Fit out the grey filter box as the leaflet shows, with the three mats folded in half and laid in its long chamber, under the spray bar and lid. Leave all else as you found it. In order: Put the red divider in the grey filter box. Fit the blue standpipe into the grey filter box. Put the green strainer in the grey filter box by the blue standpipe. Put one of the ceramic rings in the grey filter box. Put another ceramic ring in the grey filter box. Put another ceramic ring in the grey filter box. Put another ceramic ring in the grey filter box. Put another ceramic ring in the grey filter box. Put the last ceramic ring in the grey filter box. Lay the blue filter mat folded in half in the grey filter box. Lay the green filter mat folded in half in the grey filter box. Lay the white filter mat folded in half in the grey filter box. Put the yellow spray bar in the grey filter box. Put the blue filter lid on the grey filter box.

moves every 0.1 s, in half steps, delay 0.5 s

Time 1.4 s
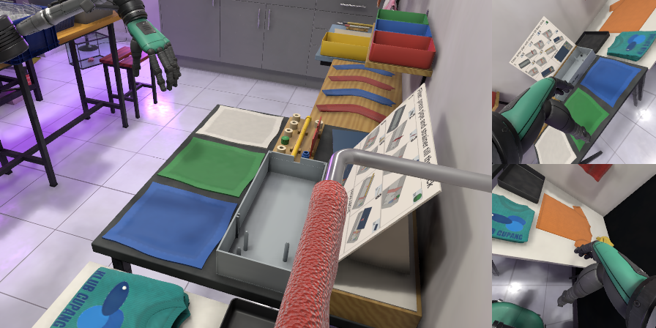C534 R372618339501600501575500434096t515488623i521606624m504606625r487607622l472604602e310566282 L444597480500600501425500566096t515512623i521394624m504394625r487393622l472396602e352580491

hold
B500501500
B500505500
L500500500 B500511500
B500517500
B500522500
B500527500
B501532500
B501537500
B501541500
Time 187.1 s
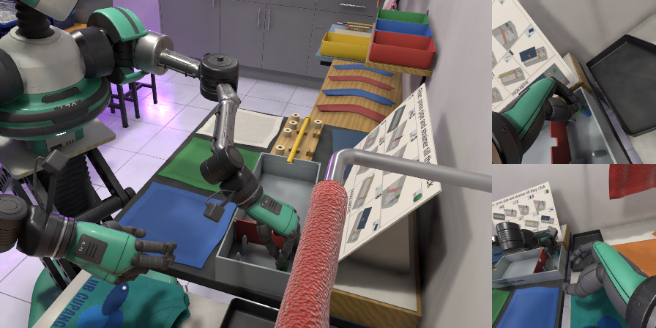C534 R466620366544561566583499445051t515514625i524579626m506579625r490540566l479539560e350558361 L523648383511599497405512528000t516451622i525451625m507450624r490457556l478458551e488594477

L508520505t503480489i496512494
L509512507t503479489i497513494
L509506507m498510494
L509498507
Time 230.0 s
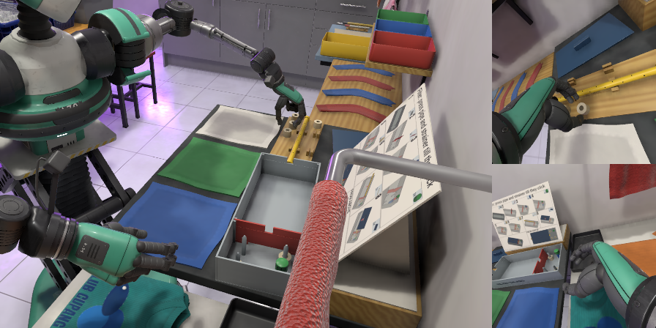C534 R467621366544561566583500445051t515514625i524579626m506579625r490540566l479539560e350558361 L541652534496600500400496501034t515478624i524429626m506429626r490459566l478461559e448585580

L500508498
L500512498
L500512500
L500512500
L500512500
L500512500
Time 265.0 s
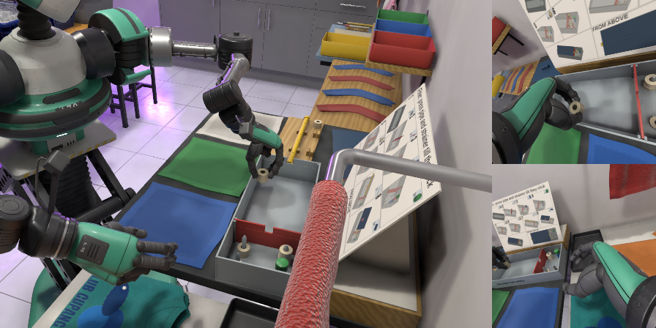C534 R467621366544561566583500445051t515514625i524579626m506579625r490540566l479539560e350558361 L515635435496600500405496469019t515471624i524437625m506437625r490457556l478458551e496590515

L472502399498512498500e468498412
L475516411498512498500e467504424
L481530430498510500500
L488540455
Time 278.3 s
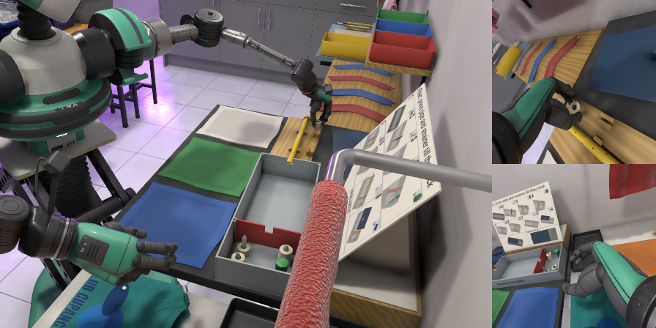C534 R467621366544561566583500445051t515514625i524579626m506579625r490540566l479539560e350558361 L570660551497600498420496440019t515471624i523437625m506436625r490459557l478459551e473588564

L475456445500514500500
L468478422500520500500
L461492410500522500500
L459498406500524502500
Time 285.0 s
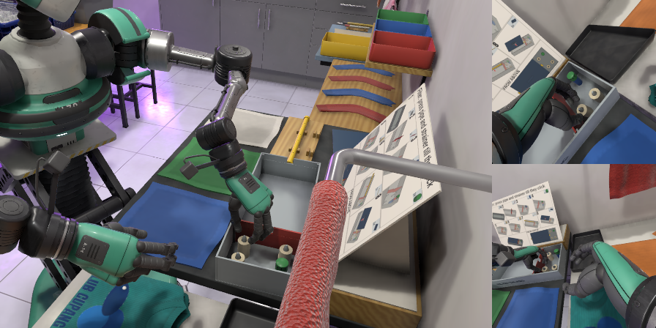C534 R467621366544561566583500445051t515514625i524579626m506579625r490540566l479539560e351558361 L507647401497600502419497559027t515475625i523434625m506432625r490457556l478458551e496593501

L500482500t500508500i500492500m501492500r500500502
L498462502m500492500r500500502
L490444503500502498500i500495500m500495500r500500502l500500501
L479436508500506498500
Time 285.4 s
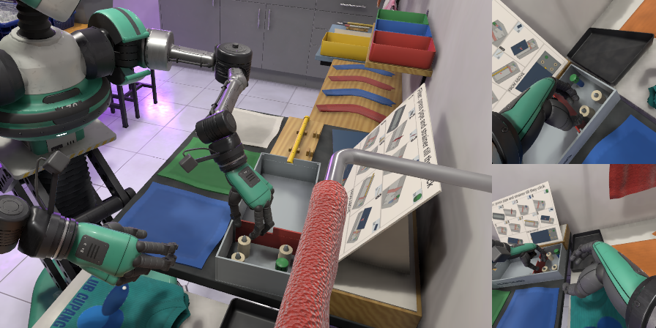C534 R467621366544561566583500445051t515514625i524579626m506579625r490540566l479539560e350558361 L507645401497600502419496559028t515475625i524432625m506432625r490460562l478460556e496593500

L458444514500512498500
L442456522498518498500l501501501e503478526
L427468527498520498500
L425472527498522498500
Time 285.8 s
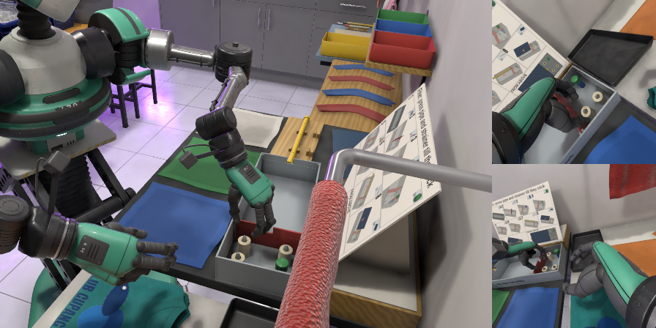C534 R467621366544561566583500445051t515514625i524579626m506579625r490540566l479539560e350558361 L507641401497600502419497559041t514481625i524425625m506425625r490459564l478460558e496592501

L435480524500518498500
L452484517500514500500
L475490510
hold
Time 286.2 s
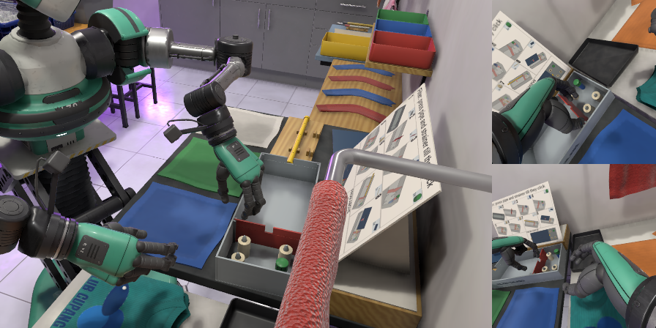C534 R467621366544561566583500445051t515514625i524579626m506579625r490540566l479539560e350558361 L499630404499600501424498565044t514483625i524423625m506423625r490460566l478460559e496588504

L498500500
hold
hold
R500498502502500500500
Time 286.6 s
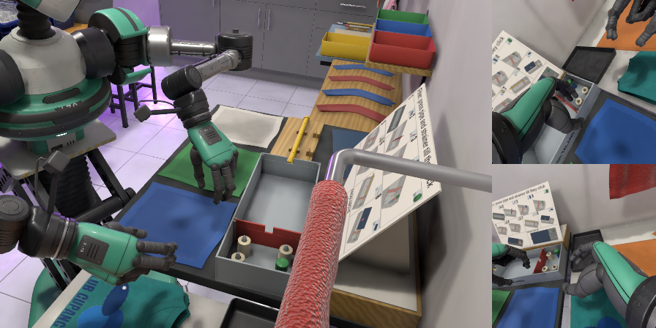C534 R467621366544561566583500445051t515514625i524579626m506579625r490540566l479539560e350558361 L486626408501600500433500574045t514483625i524423625m506423625r490460566l479461559e497586508

R501496506504500498500
R503494510508502499500
R502492516514502497500
R504488520520502498500
R504486524526504497500e498510496
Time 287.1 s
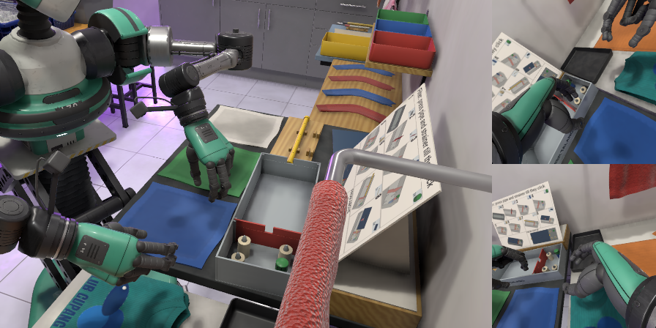C534 R467621366544561566583500445051t515514625i524579626m506579625r490540566l479539560e350558361 L485625409500600500434500575045t514483625i524423625m506423625r490460566l479461559e497586508

R505480529533504495500e500510496
R507474533537504494500e496512496
R509468535541504494500e493518493
R507464533547506495500e493518493
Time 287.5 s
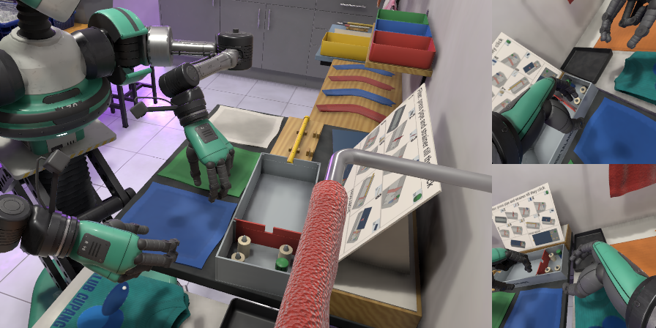C534 R467619368545556569583502444051t515514625i524579626m506579625r490540566l479539560e350559360 L485625409500600500434500575045t514483625i524423625m506423625r490460566l479461559e497586508

R507456531551508493500e491520493
R505452529555508491500e491522493
R506448523559508490500e493522493
R507442515563508490500e491524493
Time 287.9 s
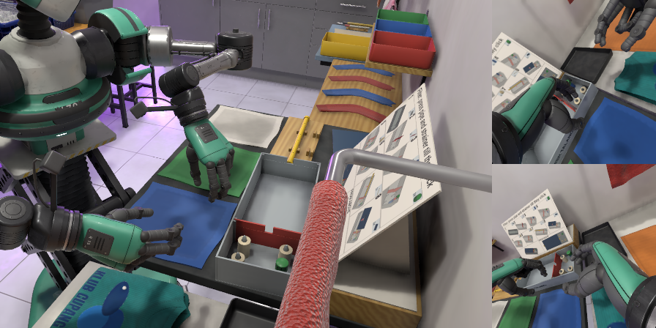C534 R468615374548539578582511444051t515514625i524579626m506579625r490540566l479539560e350561360 L485625409500600500434500575045t514483625i524423625m506423625r490460566l479461559e497586508

R504438504567510489500e489526493
R500438496571512489500e486524495
R498436484571514489500e486524495 Le500496500
R497444474575514489500e484528494
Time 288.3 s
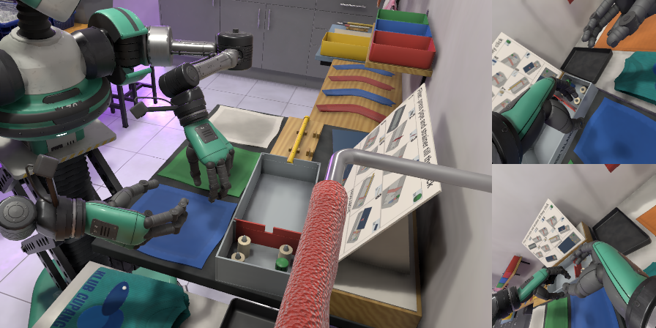C534 R470605380553507584580527447051t515514625i524579626m506579625r490540566l479539560e348565358 L485626409500600500434500575045t514483625i524423625m506423625r490460566l479461559e497586508

R492442461578516488500e484524494
R489458451579516490500e484528496
R486464438579518490500
R481476430579520490500
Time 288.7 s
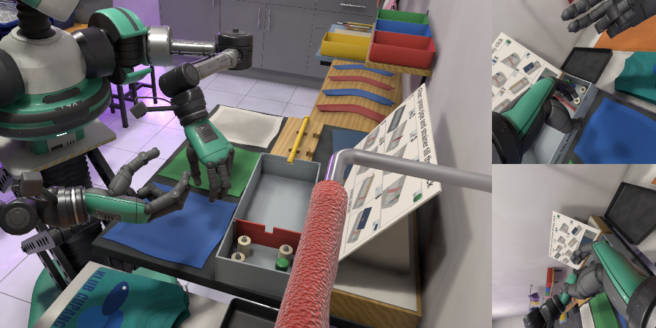C534 R471591381557465574580543458051t515514625i524579626m506579625r490540566l479539560e346569357 L485625409500600500434500575045t514483625i524423625m506423625r490460566l479461559e497586508

R475490425581524492500
R471504423581524494500e478530500
R469520425581524496500e476528502
R465538426581526498500e476526502
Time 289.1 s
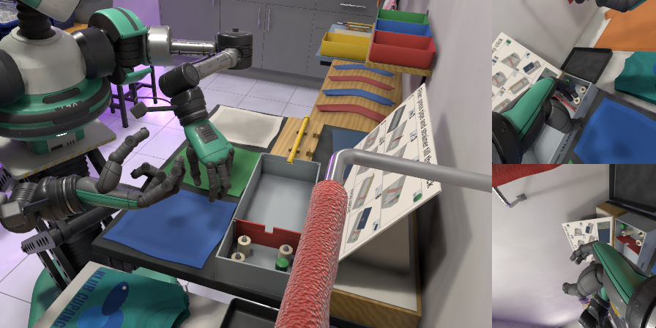C534 R469578372559429538581554476051t515514625i524579626m506579625r490540566l479539560e342574356 L485625409500600500434500575045t514483625i524423625m506423625r490460566l479461559e497586508

R460544434581526498500e478514504
R457570446580526504500e478524504
R454570453578526506500e473518505
R451582465576526508500e475514506
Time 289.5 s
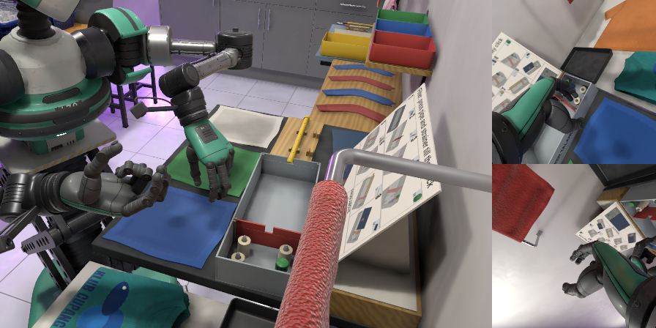C534 R463576352555419478582557498051t515514625i524579626m506579625r490540566l479539560e337582356 L485626409500600500434500575045t514483625i524423625m506423625r490460566l479461559e497586508

R448586477574526507500e475514506
R447580483574526507500e477510508
R445578483576528506500e475508508
R444570478576532502500e473508509
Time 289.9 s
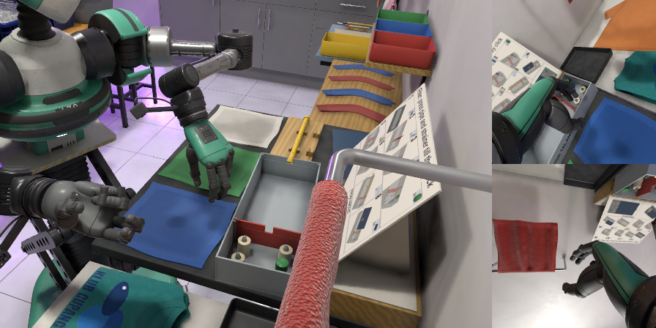C534 R456586339548441435584553513051t515514625i524579626m506579625r490540566l479539560e333584357 L485625409500600500434500575045t514483625i524423625m506423625r490460566l479461559e497586508

R442564478577534498500
R446556481577538492500
R449550487575540489500
R454540495572540487500
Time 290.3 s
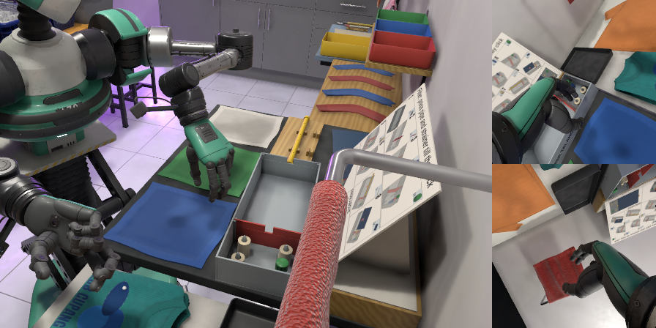C534 R445605332535485407585547525051t515514625i524579626m506579625r490540566l479539560e328587358 L485625409500600500434500575045t514483625i524423625m506423625r490460566l479461559e497586508

R457532504568538487500
R463524512566536486500
R468514517561534488500
R474508520555530489500e483506508
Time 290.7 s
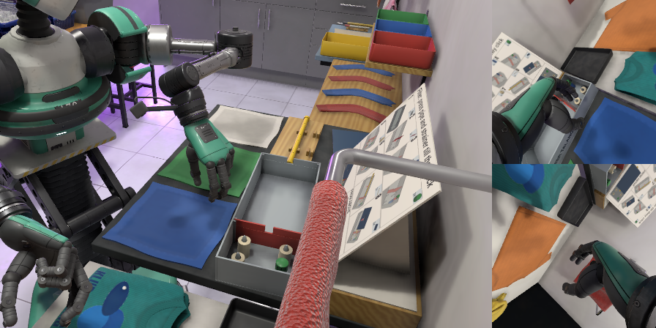C534 R433621328514536408592530525051t515514625i524579626m506579625r490540566l479539560e322588360 L485626409500600500434500575045t514483625i524423625m506423625r490460566l479461559e496585508

R478502520551528489500
R482500520547526491500
R486492519543524490500
R488490517537520492500
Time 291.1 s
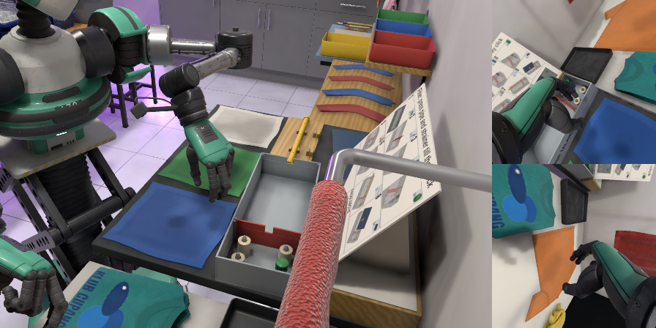C534 R423629329498575434599511510051t515514625i524579626m506579625r490540566l479539560e318587362 L485626409500600500434500575045t514483625i524423625m506423625r490460566l479461559e496585508

R490488515533518493500
R493490513527514495500
R495490512523512494500
R495492508517510496500
